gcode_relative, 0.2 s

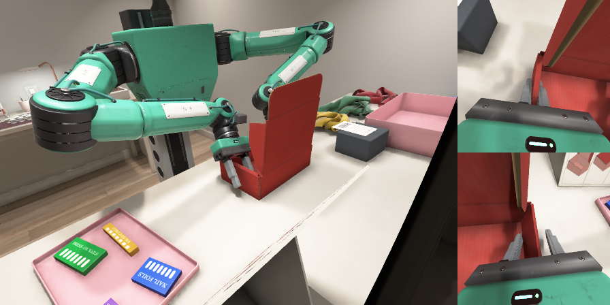R 550 -108 819, 65 -20 -73, -1 -97 25, 50. L 557 123 814, 63 0 -78, 0 -100 0, 9. Base. Camera 940 -463 1184, -69 55 -46, 66 75 -9

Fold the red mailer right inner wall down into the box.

T1 G91 G1 X0.4 Y-2.1 Z-0.9 A-3.0 B-0.2 C-0.3 S49.8
T2 G91 G1 X0.0 Y0.0 Z0.0 A0.0 B0.0 C0.0 S0.3
